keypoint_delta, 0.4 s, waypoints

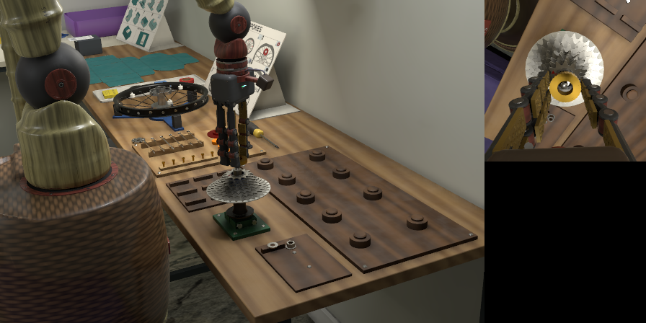R -41 514 1298, -1 100 -1, 54 1 84, 40. Camera 1487, -2 38 92, 100 6 0

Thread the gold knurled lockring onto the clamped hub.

R499506499507501510495501491
